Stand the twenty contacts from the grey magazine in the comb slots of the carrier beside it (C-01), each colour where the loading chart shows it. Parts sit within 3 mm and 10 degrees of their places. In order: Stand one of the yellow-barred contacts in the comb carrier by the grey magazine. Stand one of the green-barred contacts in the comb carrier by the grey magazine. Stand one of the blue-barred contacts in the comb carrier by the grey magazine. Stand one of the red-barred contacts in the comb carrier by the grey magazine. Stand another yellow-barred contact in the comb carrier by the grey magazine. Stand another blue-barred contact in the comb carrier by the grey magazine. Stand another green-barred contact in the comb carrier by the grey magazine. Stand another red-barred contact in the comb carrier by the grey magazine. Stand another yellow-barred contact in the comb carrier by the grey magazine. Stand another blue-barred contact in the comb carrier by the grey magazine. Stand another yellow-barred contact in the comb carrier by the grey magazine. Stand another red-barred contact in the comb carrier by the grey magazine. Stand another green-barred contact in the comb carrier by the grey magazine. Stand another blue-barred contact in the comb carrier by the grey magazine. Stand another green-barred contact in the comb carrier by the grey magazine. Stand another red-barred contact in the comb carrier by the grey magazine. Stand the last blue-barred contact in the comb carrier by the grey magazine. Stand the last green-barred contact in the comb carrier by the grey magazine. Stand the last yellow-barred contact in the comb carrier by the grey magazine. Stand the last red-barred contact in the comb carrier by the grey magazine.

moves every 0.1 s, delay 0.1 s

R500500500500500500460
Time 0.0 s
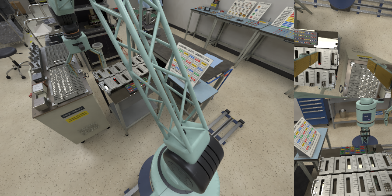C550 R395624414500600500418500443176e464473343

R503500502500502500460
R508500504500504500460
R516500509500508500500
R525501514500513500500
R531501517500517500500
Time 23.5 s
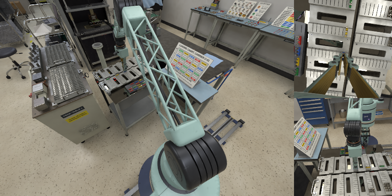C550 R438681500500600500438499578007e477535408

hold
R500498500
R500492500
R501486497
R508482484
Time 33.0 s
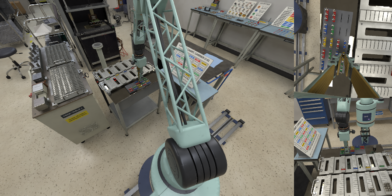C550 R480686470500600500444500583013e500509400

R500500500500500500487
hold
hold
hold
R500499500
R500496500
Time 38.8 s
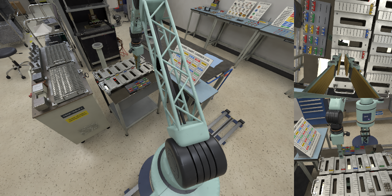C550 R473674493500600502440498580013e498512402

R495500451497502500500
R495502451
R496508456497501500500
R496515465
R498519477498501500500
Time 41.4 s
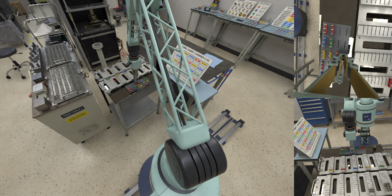C550 R470686463500600500443500582007e493507397

R500499500
R500496500
R500488500
R500476500
R490468499
R473467498499499499500
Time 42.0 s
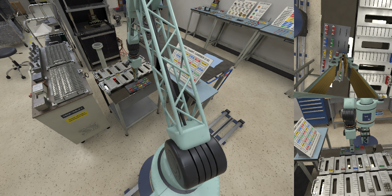C550 R470679463499600501443499582007e493500392

R458476498499498499500
R448488497499498499500
R445498497
R443502497500499501500
R444500497501498501500
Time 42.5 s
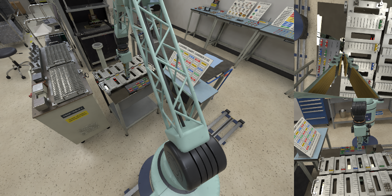C550 R445671461501600499442501581007e478502387

R444500497
R444502497500498502500
R444502497500498502500
R449506497
R457513497501499502500
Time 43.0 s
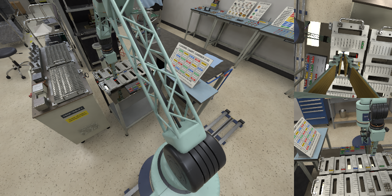C550 R415671460502600499439501579007e460511384

R471517498
R485516500501499502500
R495511501
hold
hold
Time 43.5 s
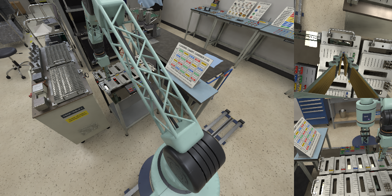C550 R404678459501600500438500578007e455517385

hold
hold
R500504500
R500507500
R499506501
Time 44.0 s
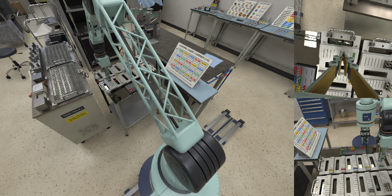C550 R404679459500600500438500578007e455517385

R499502501
R498502502
R498502502
R499504501
R500504500
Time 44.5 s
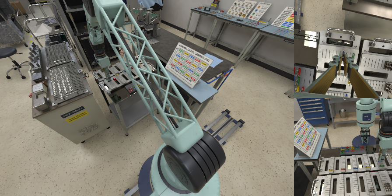C550 R403680460500600500438501578007e454519386

R501503500
R501503499
hold
hold
hold
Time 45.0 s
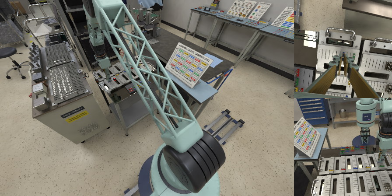C550 R404681459500600501438499578007e454519386

R500500500499500500514
R500500500499500500506
hold
hold
R500496500
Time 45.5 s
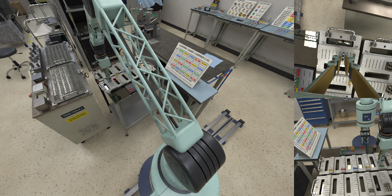C550 R404681459500600500438500578013e455519386

R501489500
R511483497
R528481493500501500500
R542485490
R550492489500501500500
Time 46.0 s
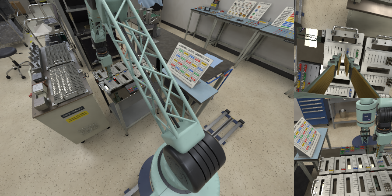C550 R414674457499600501439499579013e462509384

R553499488499502499500
R553500487
R553499488499501499500
R554499487499502499500
R554500487
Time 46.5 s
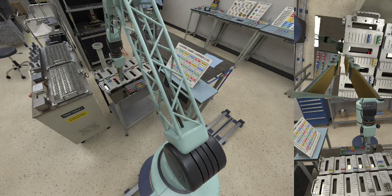C550 R443673450498600501441498581013e478497383

R553503488498501498500
R548507489498502498500
R540515491
R527519494499501498500
R513517497
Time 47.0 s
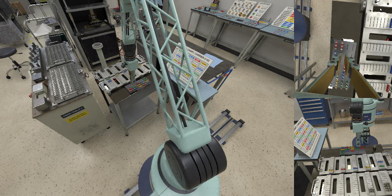C550 R467679445498600500443499582013e490494386

R503511498
R500505500
hold
hold
hold
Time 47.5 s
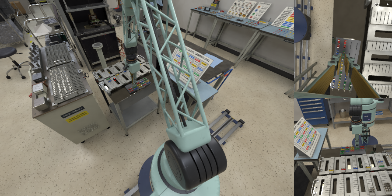C550 R468682445500600500443500582013e490496387

R500508500
R500515500
R500513500
R500506500
hold
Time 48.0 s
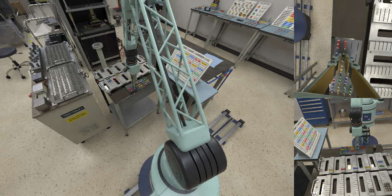C550 R468686445500600500443500582013e489499390

R500501500
hold
R500500500500500500487
R500500500
hold
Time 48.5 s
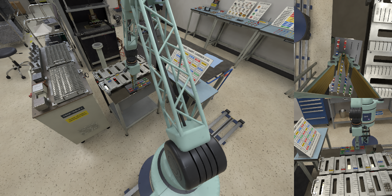C550 R468686445500600500443500582007e489500390

hold
hold
hold
R500499500
R500496500
R500488500
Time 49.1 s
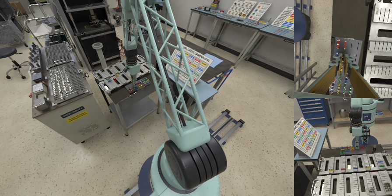C550 R468686445500600500443500582007e489499389

R500476500
R492469505
R479468515500499500500
R467477524499498499500
R460488530499498499500
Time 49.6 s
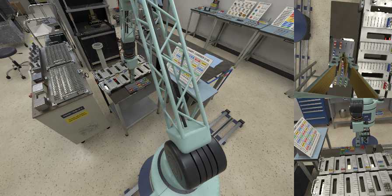C550 R460671450500600500442500582007e487493384

R456497533500498500500
R455502533501498501500
R456502532502498502500
R455503533502498502500
R459507530502498502500
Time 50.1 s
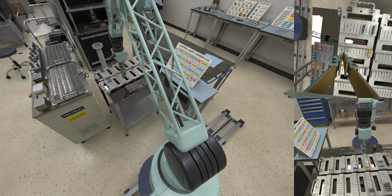C550 R436670468501600498439502580007e475508390

R465514525
R476518518502499502500
R487517510
R496512503
hold
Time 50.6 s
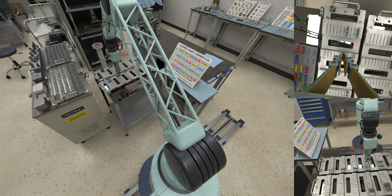C550 R425677476500600499438501579007e468519395

hold
hold
R500505500
R500508501
R499507501
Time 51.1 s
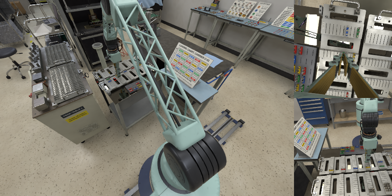C550 R425679476500600499438500579007e468520395

R499502501
R499502502
R498502503
R499503502
R500504500
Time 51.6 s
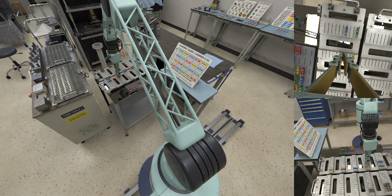C550 R425680476500600499438501578007e468522396

R501503499
R501502499501500500500
hold
hold
hold
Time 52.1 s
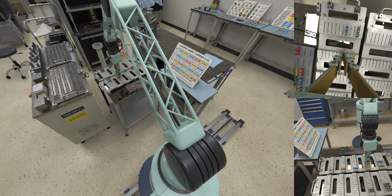C550 R425681476500600500438500578007e468521396

R500500499500500500514
R500500499500500500506
hold
hold
hold
hold
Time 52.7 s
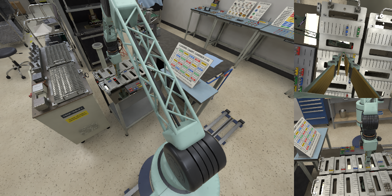C550 R425681476500600500438500578013e468521396

R500496500
R500489500
R510483497
R526482490500501500500
R540486485
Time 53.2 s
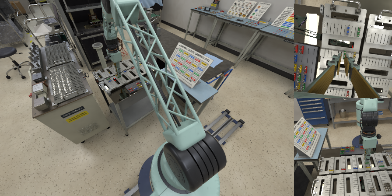C550 R430675474500600501438500579013e471515393

R547492482499502500500
R550498481
R551500481499502499500
R551500480499502499500
R550502480498502499500
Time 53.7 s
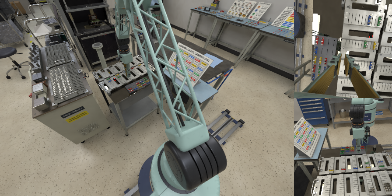C550 R457673464499600502441498581013e487501390

R546507482498502499500
R538514486
R526519491499501498500
R513518496499501498500
R503511498
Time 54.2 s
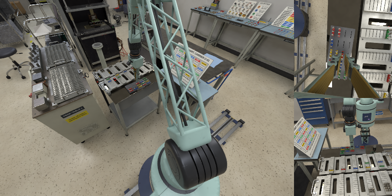C550 R474680457499600501443499582013e496499392

hold
R499500500
hold
hold
R500508500
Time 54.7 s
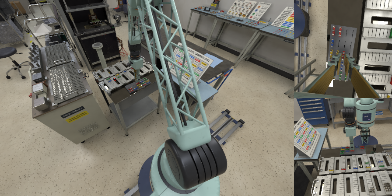C550 R474682457500600500443500582013e495500393

R500515500
R500513501
R500505500
R500501500
R500501500500500500487
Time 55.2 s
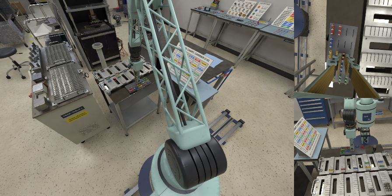C550 R474686457500600500443500582013e494504395

hold
R500500500
hold
hold
R500498499
R500494499
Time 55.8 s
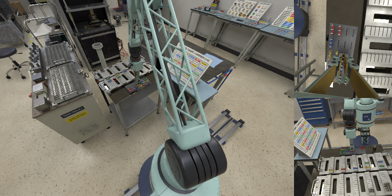C550 R474686457500600500443500582007e494503395

R500484500
R498474502
R491468510500499500500
R483470520
R476481528499498499500
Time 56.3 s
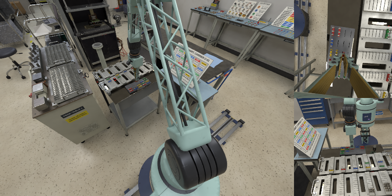C550 R471674460500600501443499582007e494497390

R471492534499498500500
R469499537500498500500
R468501538501498501500
R468503537502498501500
R470506536
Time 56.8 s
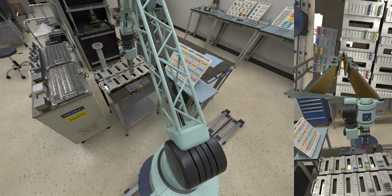C550 R455670479501600498440502580007e486511397

R474512530502499501500
R479517524502498501500
R487517515
R495514506
R500507501
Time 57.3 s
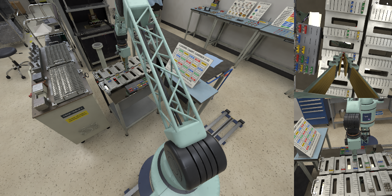C551 R445677491501600498438502578007e480524403

hold
hold
hold
R501505501
R501507501
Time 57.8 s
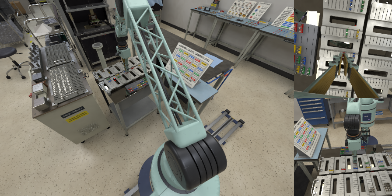C550 R445678491500600500438500578007e481524403

R500506501
R499502501
R498502502
R498503503
R499504502
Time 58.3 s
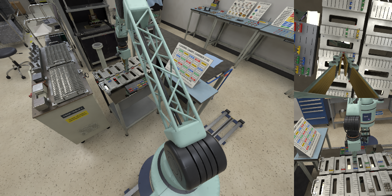C550 R444679492501600499438501578007e480526404

R500504500
R500502499
R501502499501500501500
hold
hold
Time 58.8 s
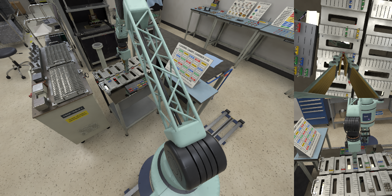C550 R445681492500600500438500578007e481526404

R500501500500500500514
R500501500500500500506
hold
R500500500
R500498500
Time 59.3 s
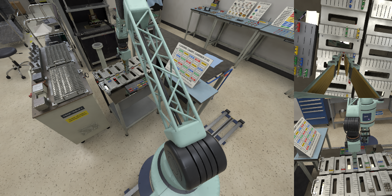C550 R445682492500600500438500578013e481526404

R500492500
R502485497
R512481485500501499500
R523483472
R529489464500502500500
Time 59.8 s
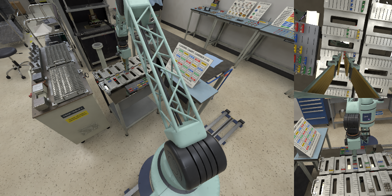C551 R448675487500600501439500579013e484516399

R533495461499502500500
R534499459
R534500458498502499500
R534501458
R533504460497502499500
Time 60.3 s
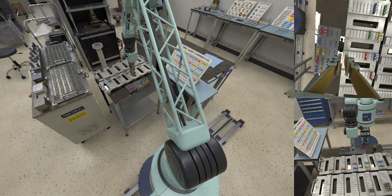C550 R466673466499600502441498581013e493498390

R529511466
R522518474498501499500
R512519484498501499500
R505514493
R501508499
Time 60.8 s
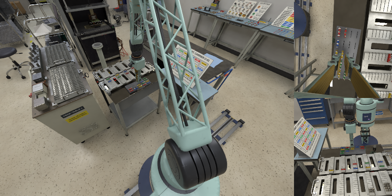C550 R478680452499600501443499582013e497497391

hold
hold
hold
R500508500
R500515500
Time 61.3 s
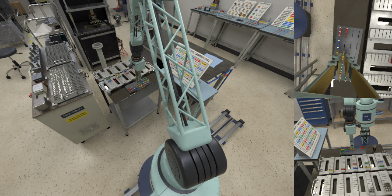C550 R478682452500600500443500582013e497498392

R500514500
R500505500
R500500500
R500501500500500500487
hold
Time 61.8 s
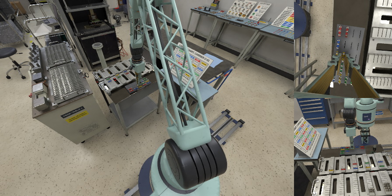C550 R478686452500600500443500582013e496501393

hold
hold
R500499500
R500497500
R500493500
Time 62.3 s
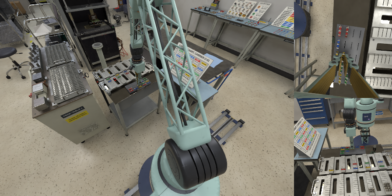C550 R478686452500600500443500582007e496501393

R500484500
R500474502
R497468513
R494470527499499500500
R491481537
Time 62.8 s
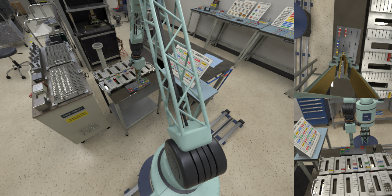C550 R477674456500600501443499582007e498494389

R489492545500498500500
R488500548501498500500
R489501548
R489502549502499501500
R488502549503498501500
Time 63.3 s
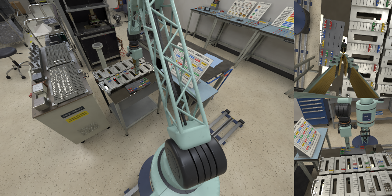C550 R471670479501600498441502581007e496508399

R488503548
R489506546503499500500
R491512541502499500500
R492518532502499501500
R495518519503499501500
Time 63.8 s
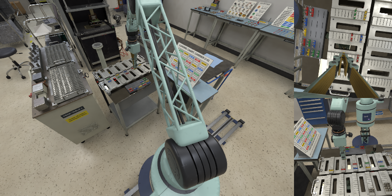C550 R465673503501600497439503579007e493528410

R498514508
R500507502
hold
R500500500
hold
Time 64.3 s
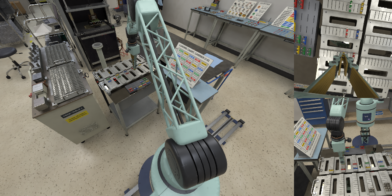C550 R464677507500600500438500579007e493530411

hold
hold
R500504500
R500507500
R499506501
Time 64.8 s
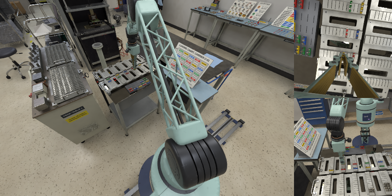C550 R464679507500600500438500579007e493531411

R499502501
R498502502
R498502502
R499503501
R500503500
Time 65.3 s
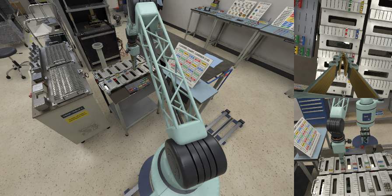C550 R464680507500600499438501578007e492533412

R501503500
R501503499
hold
hold
hold
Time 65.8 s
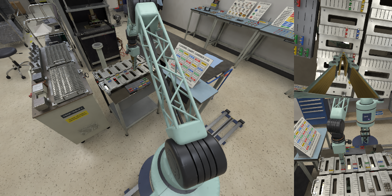C550 R464681507500600500438500578007e493532412

R500500500500500500515
R500500500500500500506
hold
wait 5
R500497500
R500490500
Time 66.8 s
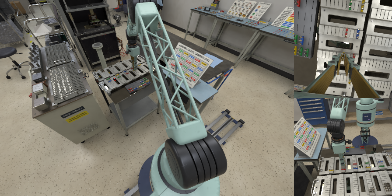C550 R464681507500600500438500578013e493532412

R504484492
R511481478500501500500
R517484466
R519490459499502500500
R520497456
